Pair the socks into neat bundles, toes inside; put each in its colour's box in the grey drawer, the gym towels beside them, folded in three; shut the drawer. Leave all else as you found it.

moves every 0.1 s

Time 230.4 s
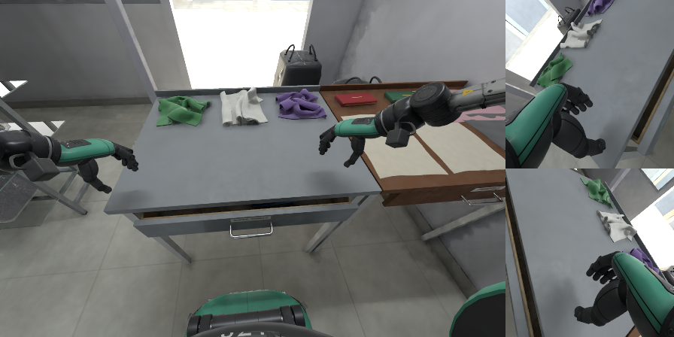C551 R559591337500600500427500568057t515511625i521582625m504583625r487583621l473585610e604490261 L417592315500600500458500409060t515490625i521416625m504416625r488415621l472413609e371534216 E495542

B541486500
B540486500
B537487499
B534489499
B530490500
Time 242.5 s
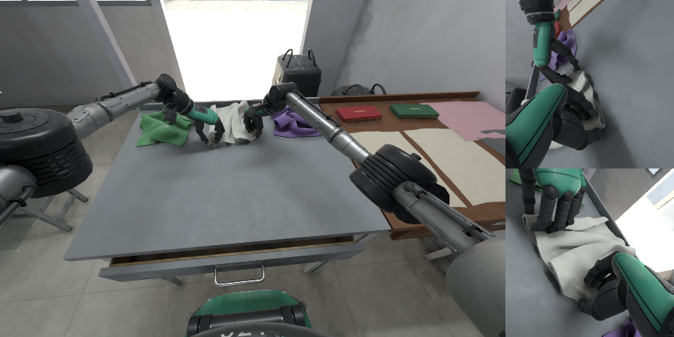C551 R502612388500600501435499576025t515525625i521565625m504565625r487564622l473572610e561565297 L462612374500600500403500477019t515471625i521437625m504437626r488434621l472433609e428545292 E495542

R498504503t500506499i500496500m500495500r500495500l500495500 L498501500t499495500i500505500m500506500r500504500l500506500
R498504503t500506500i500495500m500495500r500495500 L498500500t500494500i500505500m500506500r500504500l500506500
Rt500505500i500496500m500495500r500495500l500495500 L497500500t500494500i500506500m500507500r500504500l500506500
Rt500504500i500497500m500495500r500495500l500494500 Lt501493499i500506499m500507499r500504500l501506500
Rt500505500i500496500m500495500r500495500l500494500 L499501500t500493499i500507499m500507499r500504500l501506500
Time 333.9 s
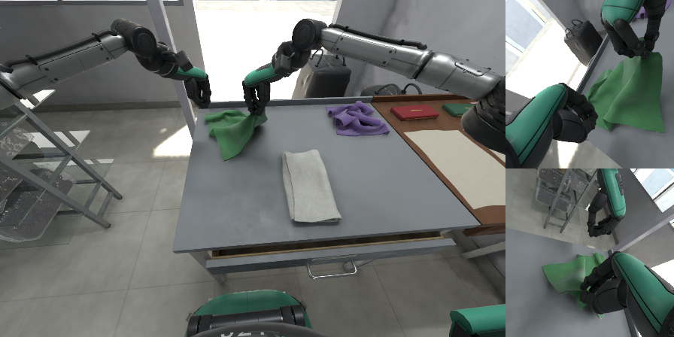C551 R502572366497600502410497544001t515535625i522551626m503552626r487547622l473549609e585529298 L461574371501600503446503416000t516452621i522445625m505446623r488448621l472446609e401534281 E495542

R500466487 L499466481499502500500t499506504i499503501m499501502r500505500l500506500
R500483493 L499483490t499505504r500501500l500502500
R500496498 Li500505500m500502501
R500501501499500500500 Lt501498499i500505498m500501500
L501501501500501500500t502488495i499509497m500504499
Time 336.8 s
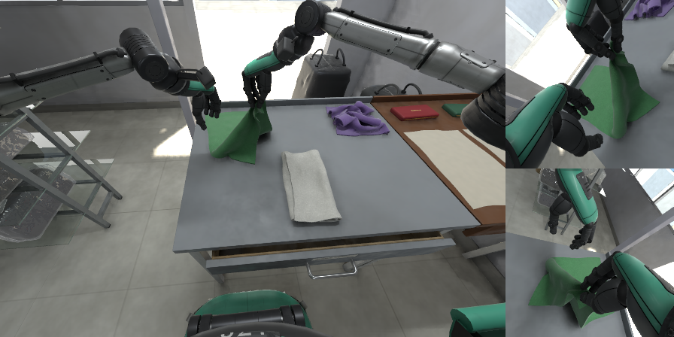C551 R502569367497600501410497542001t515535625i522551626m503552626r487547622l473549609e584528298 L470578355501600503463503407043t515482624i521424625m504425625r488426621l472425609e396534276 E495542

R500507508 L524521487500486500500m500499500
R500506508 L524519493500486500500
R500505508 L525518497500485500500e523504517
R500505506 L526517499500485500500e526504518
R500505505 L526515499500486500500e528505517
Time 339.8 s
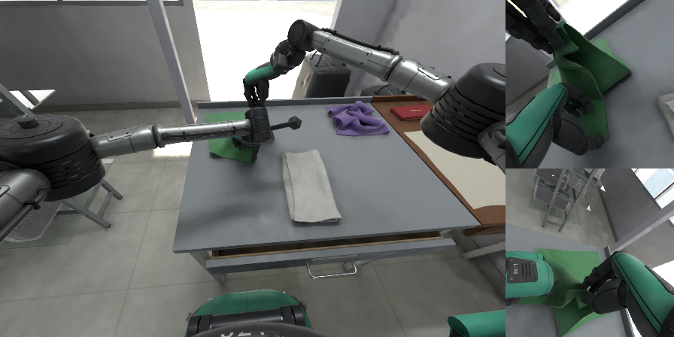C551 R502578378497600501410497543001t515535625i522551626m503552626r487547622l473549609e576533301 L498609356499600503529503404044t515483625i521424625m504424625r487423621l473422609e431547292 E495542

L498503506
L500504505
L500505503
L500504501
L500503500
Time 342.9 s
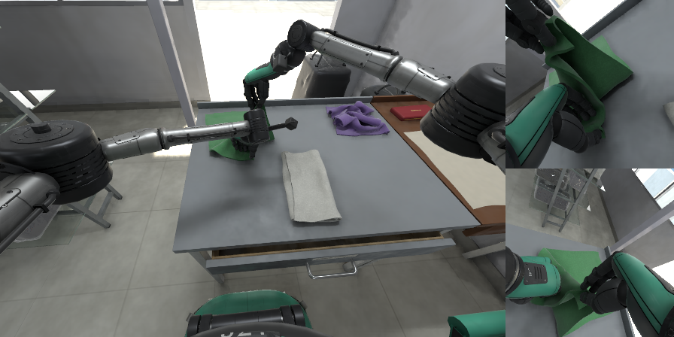C551 R502578378497600501410497543002t515536625i522551626m503552626r487547622l473549609e576534301 L497613361499600504529504404022t515474624i521438626m504438626r487437621l472438609e433549292 E495542

L499503501t500496500i500505500m500505500r500504500l500505500
L499503501t500495500i500506500m500506500r500504500l500505500
L499503501t500495500i500506500m500506500r500504500l500505500
Lt500495500i500506500m500506500r500505500l500505500
Lt500495500i500506499m500506499r500505500l500505500
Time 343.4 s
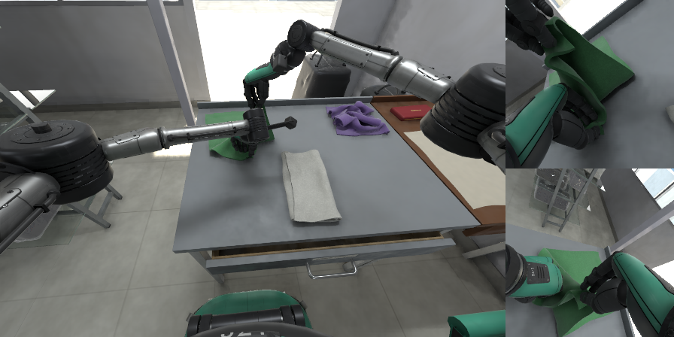C551 R502578378497600501410497543002t515536625i522551626m503552626r487547622l473549609e576534301 L497613361499600504529504404008t515468624i521446626m504445626r487444621l472446609e433549292 E495542

Lt500495500i500506499m500506499r500505500l500505500
L500503499t500495500i500506499m500506500r500505500l501505500
Lt500494500m500505500r500505500
Lt500493500i500505499m500504500r500505500
Lt500495499i500502499m500501499r500504500
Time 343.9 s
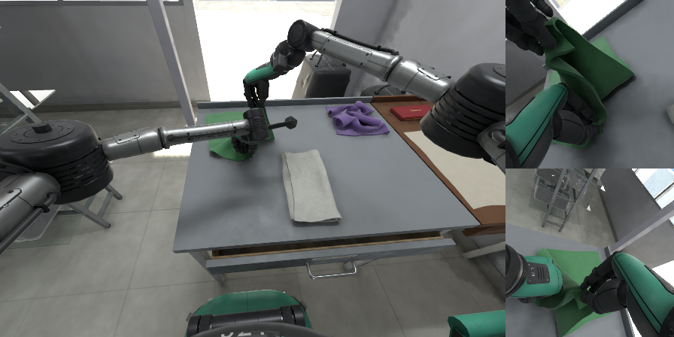C551 R502578378497600501410497543002t515536625i522551626m503553626r487547622l473549609e576534301 L497613361499600504529504404001t515466626i521450626m504451626r487451622l473451609e433549292 E495542

Lt501486496i499507497m500505498
L499503499t503475491i498513495m501508497
Lt504466485i498517492m501510495
hold
hold
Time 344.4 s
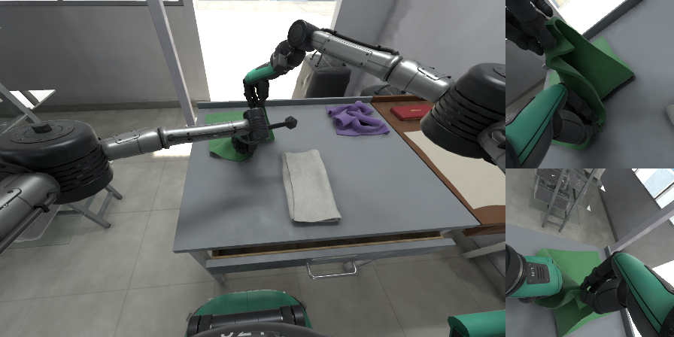C551 R502578378497600501410497543002t515536625i522551626m503552626r487547622l473549609e575534301 L497613361499600503529504404000t514464625i521451625m502453625r487453622l473451609e433549292 E495542

hold
R500498500 L496499498500502500500
R500497499t503530487i497485493m502490495 L492494496500505500500
R499496499t503531487i497484493 L488487494500509500500
R499495498t504531486 L485481492500512499500
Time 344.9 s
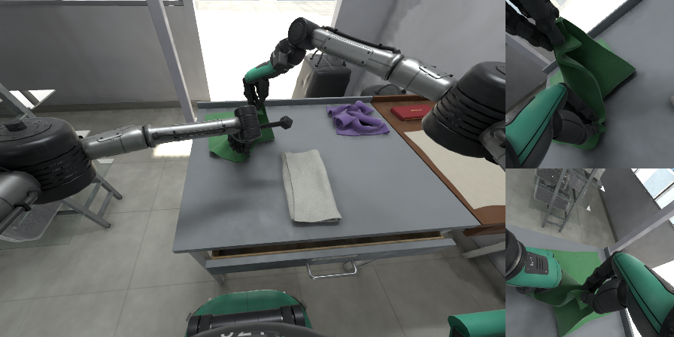C551 R502577377497600501410497543001t515536625i521552626m504553626r487547622l473549609e576533301 L493609359499600504520504402000t514464625i521451625m502453625r487453622l473451609e427548291 E495542

R499493496m501489495 L482477492500514499500
R499492495t503531486 L480475493500515500500
R498492494500499500500 L480475494500516500500
R498492494 L480476496500517500500e470484488
R498492492500499500500e505493498 L480478498499517500500
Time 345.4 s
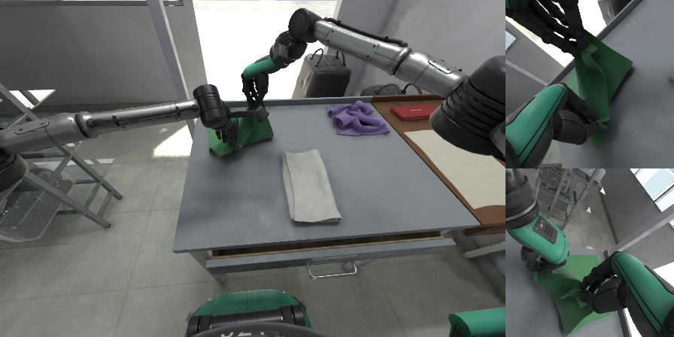C551 R501573374497600502409497542001t516536625i524551626m505552627r487547622l473549609e577531301 L483596356500600504490504401000t515463625i521450625m502453625r487453622l473452609e410541285 E495542

R498491491500499500500 L480479498499517500500
R498489490 L481479498500517500500
R498490489500499500500 L481479498500517500500
R498489489500498500500 L482477498500517500500
R498487488 L483476498500516500500
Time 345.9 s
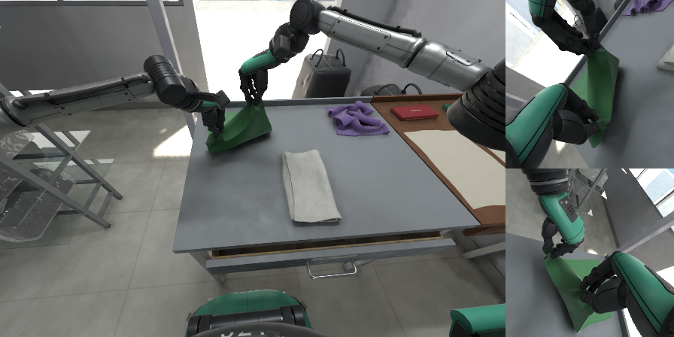C551 R500568369497600502408497539001t516536625i524551626m505552627r487547622l473549609e581528299 L473585355501600504460504408000t515463625i521450626m502453625r487453622l473452609e398536278 E495542

R499485487499499500500 L484473496499516500500
R499483485499499500500 L486468495499517500500
R499480483500498500500 L486463494500517500500
R499478481500498500500 L486460493500516500500
R499476480500498500500e509488494 L488458491500515500500e494487493
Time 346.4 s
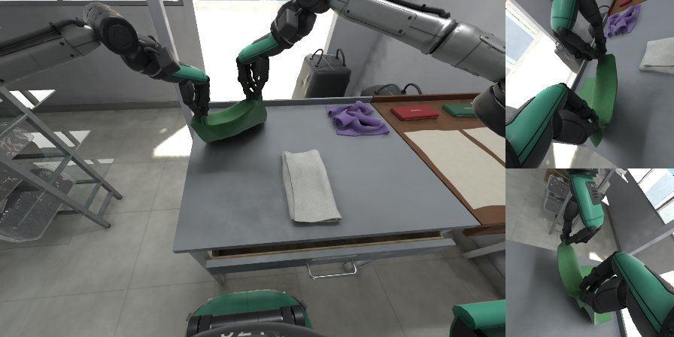C551 R500558360497600502407497537001t516536625i524551626m505552627r487547622l473549609e585525297 L465566352502600503435504424000t515463625i521450626m502453625r487453622l473452609e392531272 E495542

R499475479500498500500e508487494 L490458490499515500500e496486495
R500473478499498500500e508488494 L492457488500515500500
R500472478499498500500e507488494 L495458487500514500500
R500468478500498500500 L497458485499510500500
R500466477500498500500 L499459483499507500500
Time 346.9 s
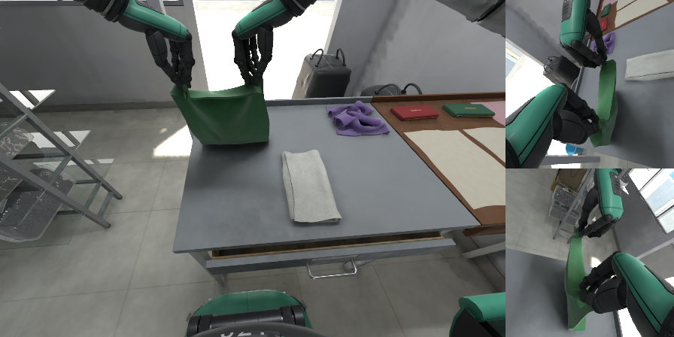C551 R499542348497600502406496534001t516536625i524551626m505552627r487547622l473549609e589518294 L462544345503600502419504441000t515462625i521450626m502453625r487453622l473452609e391524270 E495542

R501465477499498500500 L499461480500505500500
R501462478499498500500 L500461478500504500500
R501462477500498500500 L501462477499504500500
R502463476500498500500e503483492 L501463475499504500500e500484495
R503465474 L501466472500504500500
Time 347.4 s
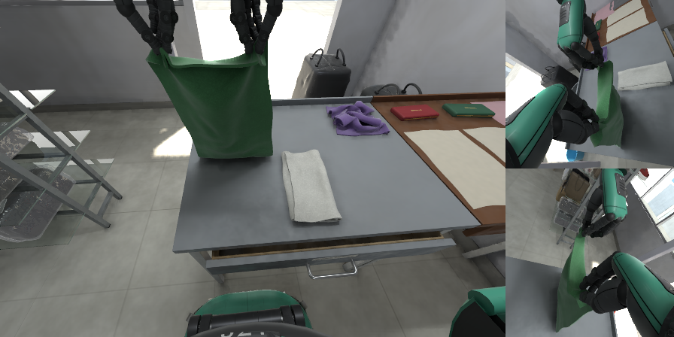C551 R500523336496600501405496531001t516536625i524551626m505552627r487547622l473549609e591510291 L462523333504600502415504448000t515462625i521450626m502453625r487453622l473452609e390517268 E495542

R503468470499498500500 L501469468500504501500
R503472465 L501474464499504501500
R503478462 L502479462
R503483460e511491488 L503483460
R504486459e512490486 L503486459
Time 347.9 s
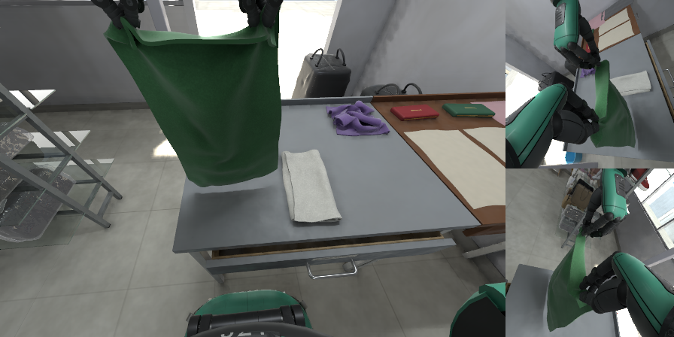C551 R502510316496600501405496529001t516536625i524551626m505552627r487547622l473549609e595505285 L464512313503600502413504451000t515462625i521450626m502453625r487453622l473452609e387513262 E495542

R504489462 L503489462
R503493468 L503494468
R502497477 L503496477
R501499485500500499500 L502498485e496496491
R501499493 L501499493e497498494
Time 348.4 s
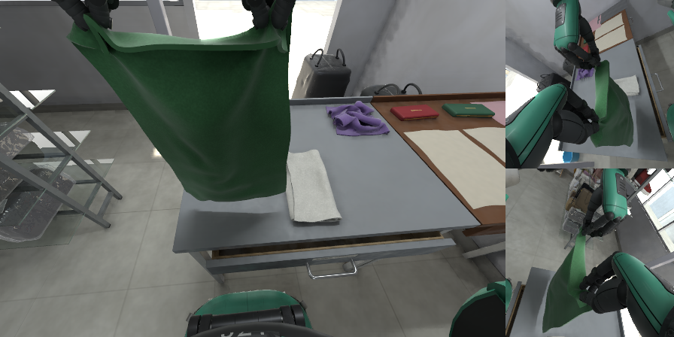C551 R503508303497600502405496530001t516536625i524551626m505552627r487547622l473549609e599503281 L465509299503600502413504451000t515462625i521450626m502453625r487453622l473452609e384512256 E495542

L500500497
hold
hold
hold
hold
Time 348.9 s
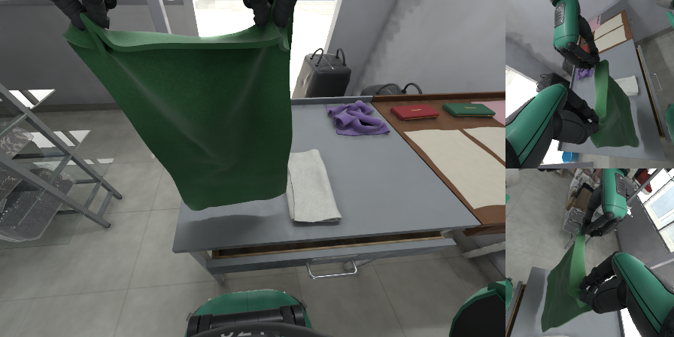C551 R503508303497600501404497529001t516536625i524551626m505552627r487547622l473549609e599502281 L465509299503600501413503451000t515462625i521450626m502453625r487453622l473452609e383511256 E495542

hold
hold
hold
hold
hold
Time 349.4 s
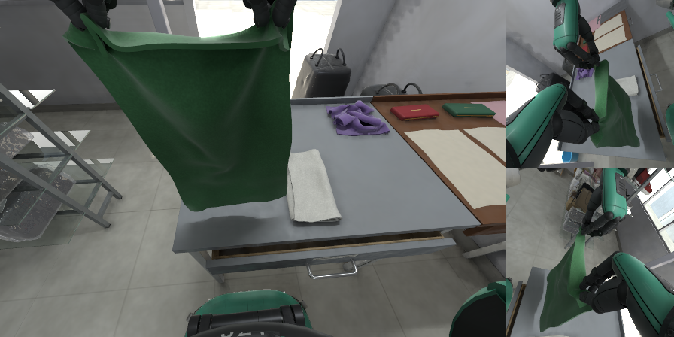C551 R503508303497600501404497529001t516536625i524551626m505552627r487547622l473549609e599502281 L465509299503600501413503451000t515462625i521450626m502453625r487453622l473452609e383511256 E495542

hold
hold
hold
hold
hold
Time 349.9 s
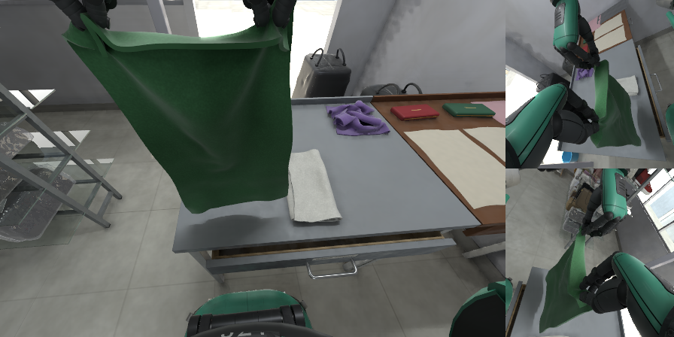C551 R503508303497600501404497529001t516536625i524551626m505552627r487547622l473549609e599502281 L465509299503600501413503451000t515462625i521450626m502453625r487453622l473452609e383511256 E495542

hold
hold
hold
hold
hold
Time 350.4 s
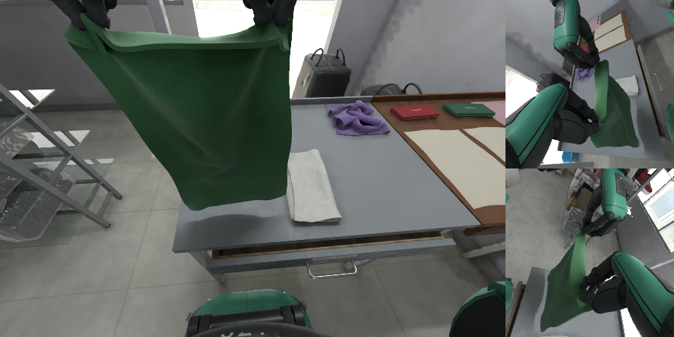C551 R503508303497600501404497529001t516536625i524551626m505552627r487547622l473549609e599502281 L465509299503600501413503451000t515462625i521450626m502453625r487453622l473452609e383511256 E495542

hold
hold
hold
hold
hold
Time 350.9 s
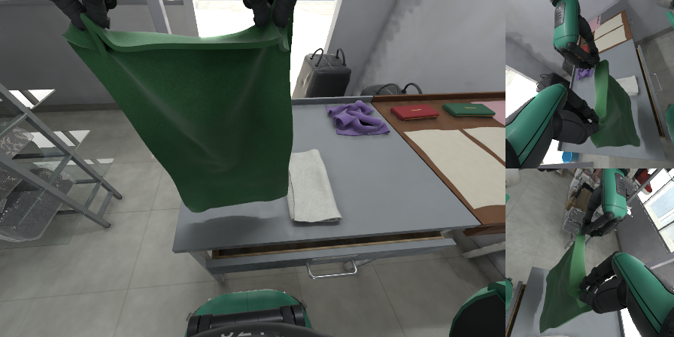C551 R503508303497600501404497529001t516536625i524551626m505552627r487547622l473549609e599502281 L465509299503600501413503451000t515462625i521450626m502453625r487453622l473452609e383511256 E495542

hold
hold
hold
hold
hold
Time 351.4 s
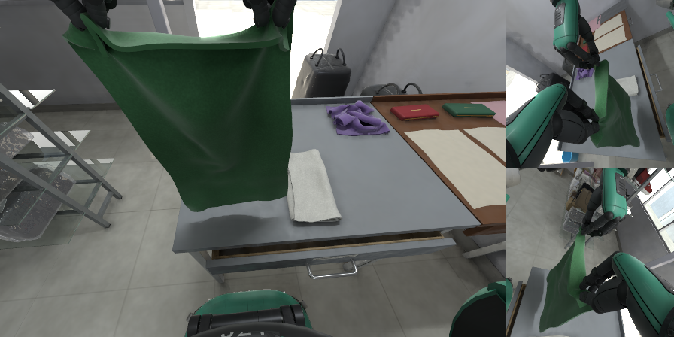C551 R503508303497600501404497529001t516536625i524551626m505552627r487547622l473549609e599502281 L465509299503600501413503451000t515462625i521450626m502453625r487453622l473452609e383511256 E495542

hold
hold
hold
hold
R502503500 L503500501
R504508500 L505501502
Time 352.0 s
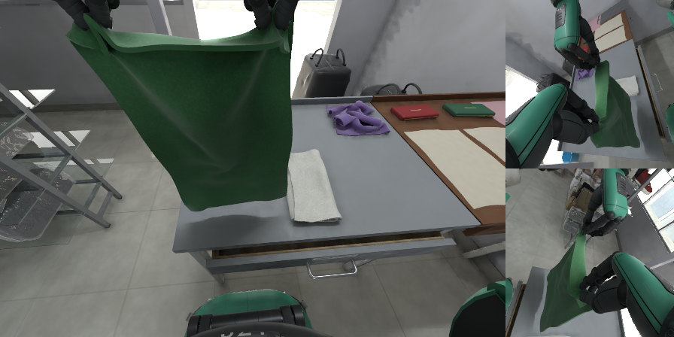C551 R504509303497600501404497529001t516536625i524551626m505552627r487547622l473549609e600503281 L466509299503600501413503451000t515462625i521450626m502453625r487453622l473452609e384511256 E495542

R504514503 L505504505500501500500
R503518507 L503509508
R500520512 L501516512
R499521516e504508501 L499521516
R498522519 L498522519
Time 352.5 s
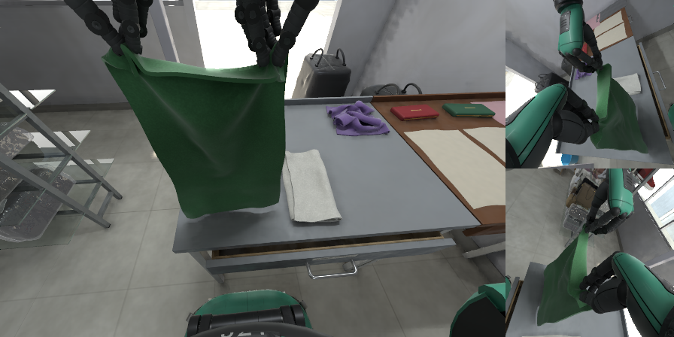C551 R504519309497600501405497530001t516536625i524551626m505552627r487547622l473549609e602508281 L467517306503600501412503452000t515462625i521450626m502453625r487453622l473452609e384514258 E495542

R498521520 L498521520
R498521521 L498520521
R498519522 L498520523
R498519522 L498519522
R498519522 L498519522501500500500
